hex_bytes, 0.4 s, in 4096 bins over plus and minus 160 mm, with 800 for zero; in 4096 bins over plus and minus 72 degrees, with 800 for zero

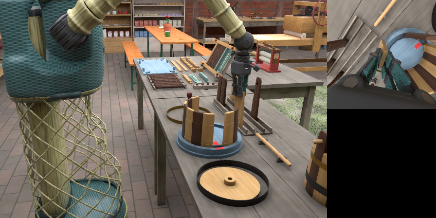R 353 442 1371, 0 100 1, -81 1 -59, 13. Base. Camera 666, 0 36 93, 100 -1 0

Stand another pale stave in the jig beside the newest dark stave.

9D5A367D88017FFB77FFF800800800
